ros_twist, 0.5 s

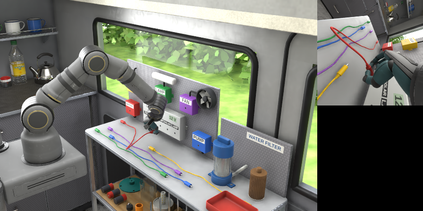R 541 -8 66, 35 -1 -94, 3 100 0, 3, tips 15 28 90, 16 49 92, 5 38 53. Base. Camera -295 -1134 747, 57 74 -37, 79 -61 -1

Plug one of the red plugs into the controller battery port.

twist: {linear: {x: 0.039, y: 0.140, z: -0.018}, angular: {x: -0.01, y: 0.00, z: 0.08}}
gripper: {position: 0.000}
thumb: {thumb_x: 0.000, thumb_y: 0.000, thumb_z: 0.000}
index: {index_x: 0.000, index_y: 0.000, index_z: 0.000}
middle: {middle_x: 0.000, middle_y: 0.000, middle_z: 0.000}
cmd_vel: {linear: {x: 0.000, y: 0.000}, angular: {z: 0.000}}
